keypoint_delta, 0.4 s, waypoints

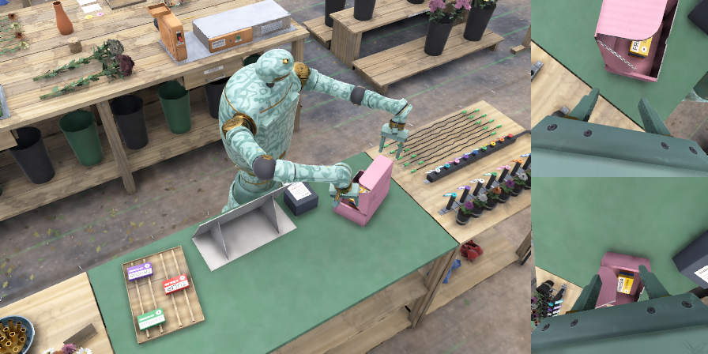R 325 1448 1202, 26 95 14, -94 22 28, 66. L 547 1443 1490, -13 94 -32, -83 7 56, 70. Base. Camera 1632, -1 73 68, 100 1 0

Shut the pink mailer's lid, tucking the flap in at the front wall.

R541492474488507527474492519 L522494478505503533467500492 B500500500
